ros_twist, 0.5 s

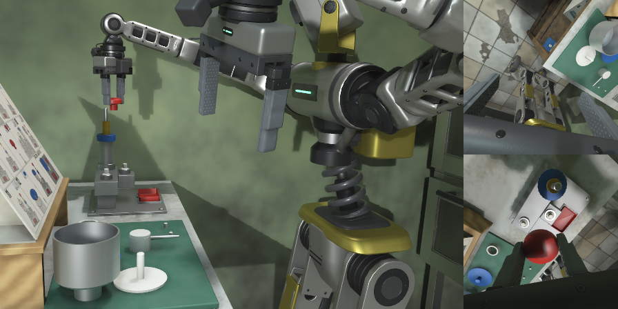R 483 -461 306, 0 0 -100, -70 -71 0, 44. L 380 375 351, 0 -25 -97, 34 -91 24, 110. Base. Camera 544 894 416, -29 -94 -19, -96 29 4

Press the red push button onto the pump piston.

right_twist: {linear: {x: 0.050, y: -0.140, z: 0.036}, angular: {x: 0.01, y: 0.00, z: 0.06}}
right_gripper: {position: 0.034}
left_twist: {linear: {x: 0.000, y: 0.000, z: 0.000}, angular: {x: 0.00, y: 0.00, z: 0.00}}
left_gripper: {position: 0.110}
cmd_vel: {linear: {x: 0.000, y: 0.000}, angular: {z: 0.000}}
